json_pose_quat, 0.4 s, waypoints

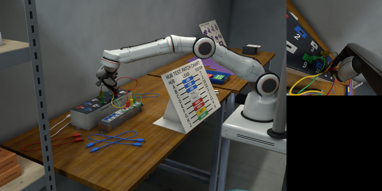R 749 275 996, -7 -57 -82, 97 -24 8, 0, tips 15 49 176, 23 75 178, 9 64 89, -15 61 79, -31 59 72. Base. Camera -224 1517 1560, 50 -79 -36, -84 -54 1
{"arm": {"position": [0.749, 0.275, 0.996], "rotation": [0.214, 0.756, 0.580, -0.214], "gripper": 0.000, "thumb": [0.015, 0.049, 0.176], "index": [0.023, 0.075, 0.178], "middle": [0.009, 0.064, 0.089], "ring": [-0.015, 0.061, 0.079], "little": [-0.031, 0.059, 0.072]}, "base": [0.000, 0.000, 0.000]}

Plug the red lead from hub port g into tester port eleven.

{"arm": {"position": [0.748, 0.273, 0.995], "rotation": [0.100, 0.796, 0.585, -0.120], "thumb": [0.023, 0.069, 0.171], "index": [0.026, 0.060, 0.172], "ring": [-0.015, 0.062, 0.079], "little": [-0.030, 0.058, 0.073]}}
